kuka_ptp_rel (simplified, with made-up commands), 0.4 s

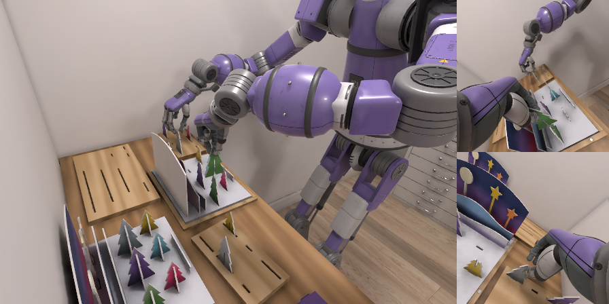R joints 32 45 -22 99 39 -57 15, 517 -283 909, 8 2 -100, 98 16 9, 13, tips 15 33 125, 23 61 125, 6 61 125, -10 40 66. L joints 87 35 -84 87 101 -51 -36, 491 17 985, -2 -8 -100, -18 98 -7, 0, tips 14 -39 124, 23 -52 125, 6 -53 125, -10 -43 55. Torso joints 507. Base. Camera 697 573 1337, -35 -78 -52, -92 39 3

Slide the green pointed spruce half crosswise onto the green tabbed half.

R: PTP_REL {A1 -1.49, A2 -2.13, A3 -1.18, A4 -4.32, A5 -1.75, A6 4.74, A7 -1.51}
L: PTP_REL {A1 -1.73, A2 -0.41, A3 -0.12, A4 -1.12, A5 -0.61, A6 1.16, A7 -0.72}
